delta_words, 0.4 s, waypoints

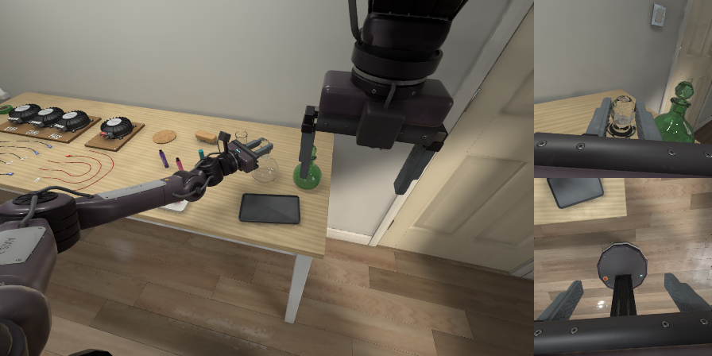R 110 216 220, 0 100 0, 97 0 -24, 110. L -6 469 620, 74 4 67, 67 0 -74, 31. Camera 614, 0 71 70, 100 0 0

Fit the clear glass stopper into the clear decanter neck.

R near 1 L down 14 near 1 tipaway 0 close 31
